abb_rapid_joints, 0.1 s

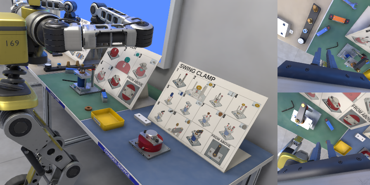R joints 95 23 -79 122 101 -98 54, 298 -37 232, 0 0 -100, 72 -69 0, 21. L joints 128 82 -122 131 -82 92 -113, 310 319 198, 0 0 -100, 34 -94 -1, 19. Torso joints 364. Base. Camera -252 -1067 567, 58 71 -40, 80 -58 12
T_ROB_R: MoveAbsJ [95.1,23.0,-79.4,122.2,101.0,-98.1,54.1], vmax, fine, tool0;
T_ROB_R: g_MoveTo 21.1;
T_ROB_L: MoveAbsJ [128.4,82.5,-121.6,130.6,-82.2,92.3,-113.3], vmax, fine, tool0;
T_ROB_L: g_MoveTo 18.5;
Set_torso [364.3];
Set_base [0.0,0.0,0.0];

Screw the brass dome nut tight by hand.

Stop;
